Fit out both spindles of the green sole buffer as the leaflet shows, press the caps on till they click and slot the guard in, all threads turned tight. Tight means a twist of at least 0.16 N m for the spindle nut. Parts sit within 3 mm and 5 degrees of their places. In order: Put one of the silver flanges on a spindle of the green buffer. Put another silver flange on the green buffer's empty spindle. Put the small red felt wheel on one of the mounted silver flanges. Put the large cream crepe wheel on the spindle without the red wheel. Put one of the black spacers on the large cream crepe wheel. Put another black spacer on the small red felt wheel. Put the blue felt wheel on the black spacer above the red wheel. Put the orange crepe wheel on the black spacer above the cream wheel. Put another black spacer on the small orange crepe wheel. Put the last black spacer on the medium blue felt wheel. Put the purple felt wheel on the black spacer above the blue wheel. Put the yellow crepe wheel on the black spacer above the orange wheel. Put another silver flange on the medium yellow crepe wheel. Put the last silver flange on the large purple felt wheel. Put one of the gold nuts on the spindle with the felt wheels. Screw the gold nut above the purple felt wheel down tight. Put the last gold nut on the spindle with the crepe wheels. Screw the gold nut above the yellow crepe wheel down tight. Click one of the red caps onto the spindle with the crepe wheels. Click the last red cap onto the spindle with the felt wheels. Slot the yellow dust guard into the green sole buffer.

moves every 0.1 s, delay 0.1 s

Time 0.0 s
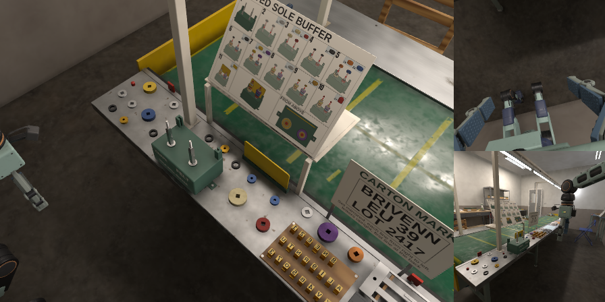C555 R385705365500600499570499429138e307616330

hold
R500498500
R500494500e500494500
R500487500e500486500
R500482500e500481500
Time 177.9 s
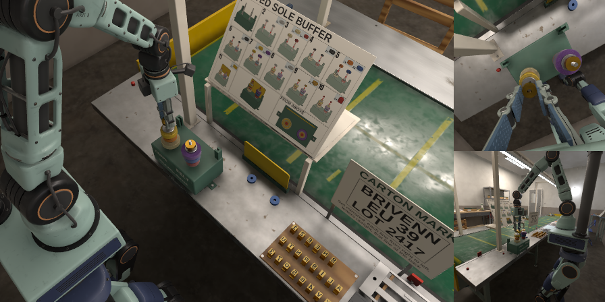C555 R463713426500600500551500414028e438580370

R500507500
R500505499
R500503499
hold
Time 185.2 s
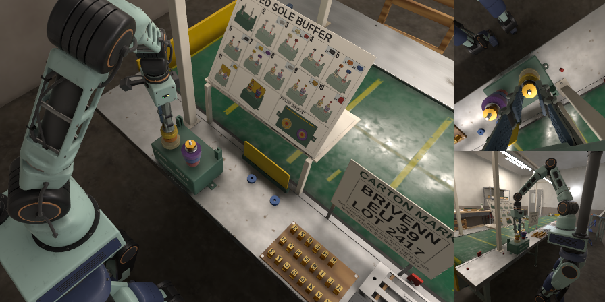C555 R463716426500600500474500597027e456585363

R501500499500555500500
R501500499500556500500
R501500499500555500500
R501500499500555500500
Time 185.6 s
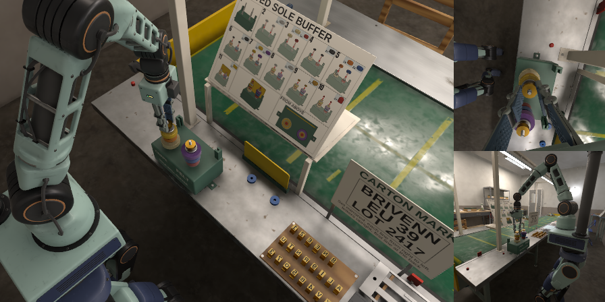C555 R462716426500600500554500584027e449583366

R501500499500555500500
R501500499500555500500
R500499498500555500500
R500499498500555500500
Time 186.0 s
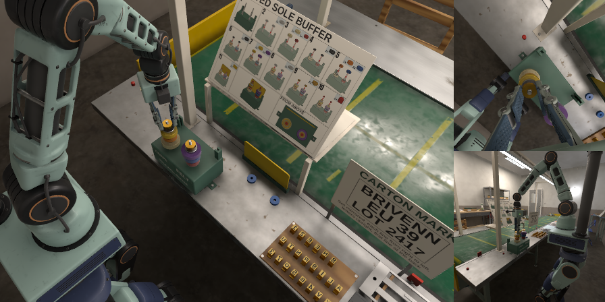C555 R463716426500600500599500517027e444581369

R500499498500556501500
R500499499500554501500
R500499499500555501500
R500499499500555501500
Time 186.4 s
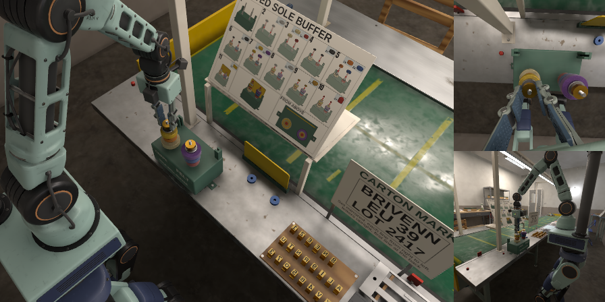C555 R463716426500600500578500437027e439581371

R499499499500555501500
R499499499500555501500
R499499499500555501500e495500502
R499499500500554501500
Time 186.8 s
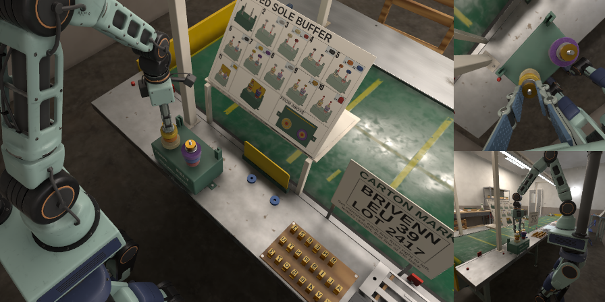C555 R463716426501600500505500400027e436581373

R499499500500555501500
R499499500501555501500
R499499500501554500500
R500499501500555500500
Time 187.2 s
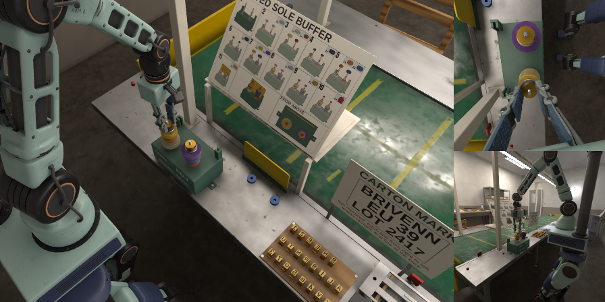C555 R463716426500600500430500429027e432581375

R500499501500555500500
R500499501501555500500
R500499501501556500500
R501499501500552500500
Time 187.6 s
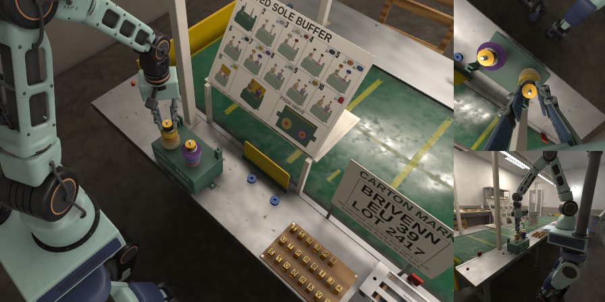C555 R462716426500600500400500505027e428581377

R501499501500532500500
R501499501501511500500
hold
hold
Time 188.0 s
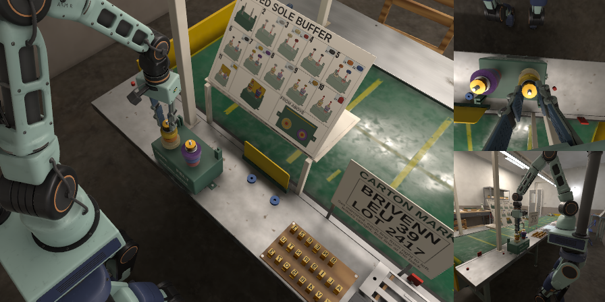C555 R462716426500600500410500543027e426581378

R501499501500499500513
R501499501500498500500
R501499501501496500500
R500500500500490500500
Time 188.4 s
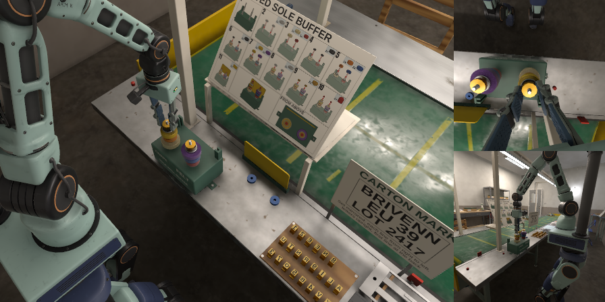C555 R463716426500600500409500542039e427581378

R500500499500472500500
R500500499500455500500
R500500499500447500500
R500500500500446500500
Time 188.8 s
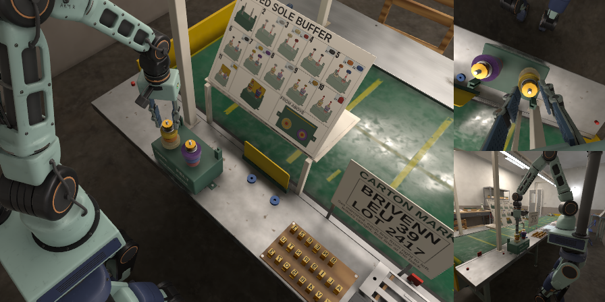C555 R463716426500600500400500494040e429581377

R500500501500445500500
R500500500500445500500
R500500500500445500500
R500500500500445500500
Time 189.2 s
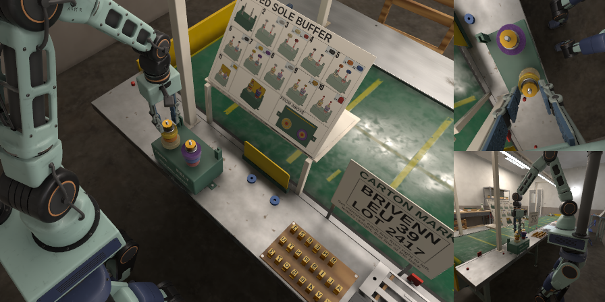C555 R463716426500600500438500422040e433581375

R500500500500446500500
R500501499500446500500
R500501499500446500500e512500493
R500500500500446500500
